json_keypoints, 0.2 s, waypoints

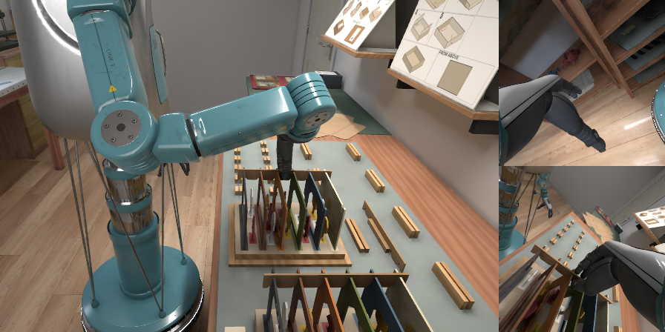R 386 -377 975, 4 4 -100, 24 97 4, 15, tips 15 32 124, 21 62 126, 4 62 125. L 144 310 581, -1 0 -100, -100 0 1, 96, tips 15 12 123, 21 -106 124, 4 -106 125. Base. Camera 157 -939 1317, 22 84 -49, 97 -23 5
{"right": {"points": [381.8, -381.2, 1095.2, 382.0, -393.6, 974.6, 390.4, -360.1, 976.1], "thumb": [15.1, 32.1, 124.1], "index": [21.4, 61.9, 125.9], "middle": [4.1, 61.6, 125.0]}, "left": {"points": [145.6, 310.0, 701.2, 86.3, 310.1, 581.9, 202.2, 310.0, 580.5], "thumb": [15.2, 12.0, 123.1], "index": [21.2, -105.7, 124.2], "middle": [4.1, -106.2, 125.3]}, "base": [0.0, 0.0, 0.000]}

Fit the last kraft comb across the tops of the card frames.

{"right": {"points": [381.8, -381.2, 1105.2, 381.9, -394.0, 984.5, 390.5, -359.7, 986.1], "thumb": [15.1, 31.9, 124.0], "index": [21.4, 62.1, 125.9], "middle": [4.1, 61.1, 125.0]}}
